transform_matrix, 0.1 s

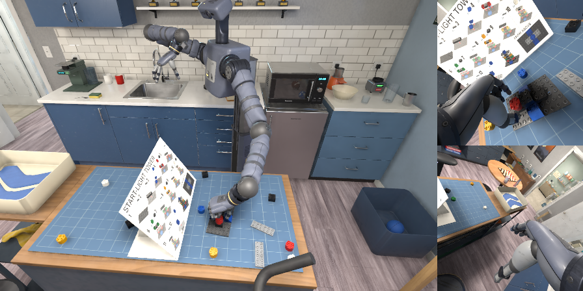R 374 11 447, 0 0 -100, 100 0 0, 96, tips 15 -12 123, 21 106 124, 4 106 125, -13 107 122, -28 104 102. L 367 654 73, -1 1 -100, -82 58 1, 29, tips 15 -17 124, 15 -78 126, 6 -43 74, -10 -40 66, -21 -39 59. Base. Camera 599 1169 819, -33 -75 -57, -91 41 -1
right matrix: 0.000 1.000 -0.001 0.374 1.000 0.000 0.001 0.011 0.001 -0.001 -1.000 0.447; gripper: 0.096; thumb: 0.015 -0.012 0.123; index: 0.021 0.106 0.124; middle: 0.004 0.106 0.125; ring: -0.013 0.107 0.122; little: -0.028 0.104 0.102
left matrix: -0.577 -0.816 -0.009 0.367 -0.816 0.577 0.007 0.654 -0.001 0.012 -1.000 0.073; gripper: 0.029; thumb: 0.015 -0.017 0.124; index: 0.015 -0.078 0.126; middle: 0.006 -0.043 0.074; ring: -0.010 -0.040 0.066; little: -0.021 -0.039 0.059
base: 0.000 0.000 0.000

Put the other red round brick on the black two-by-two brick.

right matrix: 0.000 1.000 0.000 0.373 1.000 0.000 0.001 0.011 0.001 0.000 -1.000 0.447
left matrix: -0.443 -0.896 -0.010 0.355 -0.896 0.443 0.005 0.665 0.000 0.012 -1.000 0.101; thumb: 0.015 -0.016 0.124; ring: -0.010 -0.041 0.066; little: -0.021 -0.039 0.060
